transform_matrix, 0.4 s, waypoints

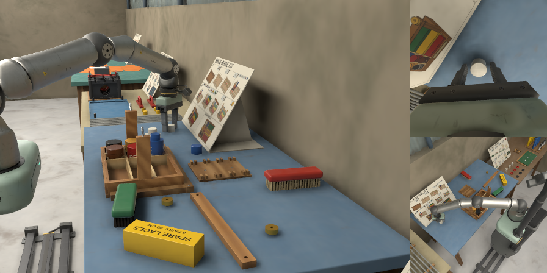R 575 486 18, 0 0 -100, -71 -70 0, 53. Base. Camera 286 -1065 441, 26 92 -28, 96 -27 0
matrix: 0.702 -0.712 0.002 0.575 -0.712 -0.702 0.001 0.486 0.001 -0.002 -1.000 0.018; gripper: 0.053
base: 0.000 0.000 0.000

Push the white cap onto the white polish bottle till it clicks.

matrix: 0.702 -0.712 0.001 0.575 -0.712 -0.702 0.001 0.486 0.000 -0.002 -1.000 0.018; gripper: 0.004
